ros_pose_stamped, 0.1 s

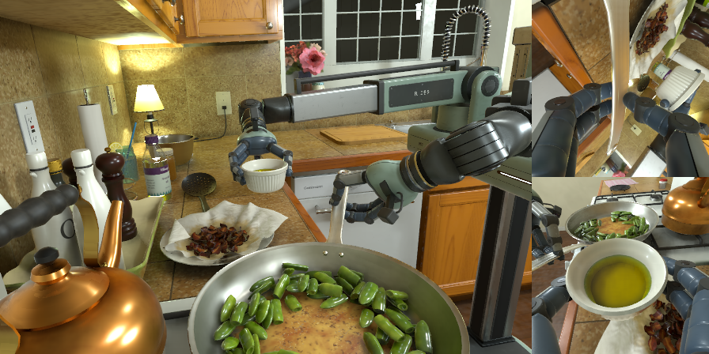R 693 91 157, 4 93 -38, 100 -4 -1, 78, tips 0 -51 146, 12 47 146, -12 42 146. L 568 199 114, 51 -67 -54, 67 -8 74, 5, tips 0 11 143, 12 -9 145, -12 -12 146. Camera 794 775 370, -15 -94 -31, -98 17 -5
right_pose: {position: {x: 0.6931, y: 0.0912, z: 0.1565}, orientation: {x: -0.600, y: -0.573, z: -0.402, w: 0.388}}
right_gripper: {position: 0.0782}
right_thumb: {thumb_x: 0.0000, thumb_y: -0.0508, thumb_z: 0.1455}
right_index: {index_x: 0.0115, index_y: 0.0473, index_z: 0.1464}
right_middle: {middle_x: -0.0115, middle_y: 0.0417, middle_z: 0.1464}
left_pose: {position: {x: 0.5685, y: 0.1987, z: 0.1142}, orientation: {x: 0.735, y: 0.478, z: 0.036, w: 0.479}}
left_gripper: {position: 0.0046}
left_thumb: {thumb_x: 0.0000, thumb_y: 0.0112, thumb_z: 0.1435}
left_index: {index_x: 0.0115, index_y: -0.0092, index_z: 0.1451}
left_middle: {middle_x: -0.0115, middle_y: -0.0119, middle_z: 0.1464}

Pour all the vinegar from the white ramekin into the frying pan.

right_pose: {position: {x: 0.6968, y: 0.1617, z: 0.1605}, orientation: {x: -0.595, y: -0.579, z: -0.401, w: 0.387}}
right_gripper: {position: 0.0638}
right_thumb: {thumb_x: 0.0000, thumb_y: -0.0363, thumb_z: 0.1454}
right_index: {index_x: 0.0115, index_y: 0.0347, index_z: 0.1455}
right_middle: {middle_x: -0.0115, middle_y: 0.0306, middle_z: 0.1455}
left_pose: {position: {x: 0.5684, y: 0.1990, z: 0.1145}, orientation: {x: 0.735, y: 0.479, z: 0.035, w: 0.479}}
left_gripper: {position: 0.0000}
left_thumb: {thumb_x: 0.0000, thumb_y: 0.0037, thumb_z: 0.1404}
left_index: {index_x: 0.0115, index_y: -0.0026, index_z: 0.1423}
left_middle: {middle_x: -0.0115, middle_y: -0.0012, middle_z: 0.1422}
